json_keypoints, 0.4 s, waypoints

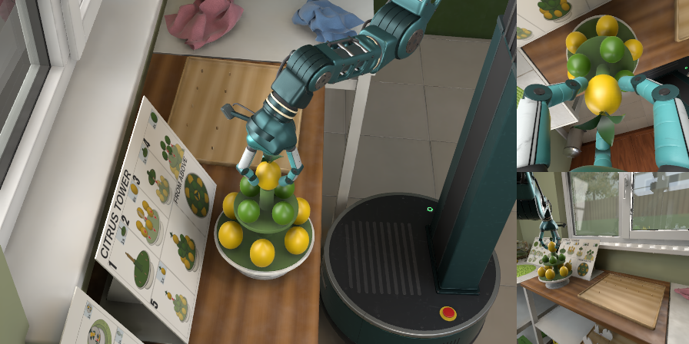R 465 376 253, 1 0 -100, -83 -55 0, 46, tips 0 -31 152, 28 16 152, -27 16 153. Base. Camera 504 1354 1320, -1 -68 -74, -100 -2 4
{"arm": {"points": [464.4, 376.8, 372.7, 492.8, 394.5, 252.8, 437.8, 358.1, 252.6], "thumb": [0.0, -30.6, 152.2], "index": [27.7, 16.0, 152.5], "middle": [-27.1, 15.7, 152.7]}, "base": [0.0, 0.0, 0.000]}

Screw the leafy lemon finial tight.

{"arm": {"points": [465.7, 375.6, 370.6, 489.6, 373.9, 250.5, 441.1, 377.3, 250.6], "thumb": [0.0, -20.6, 148.2], "index": [14.1, 7.7, 147.3], "middle": [-12.0, 7.6, 146.7]}, "base": [0.1, 0.0, 0.000]}
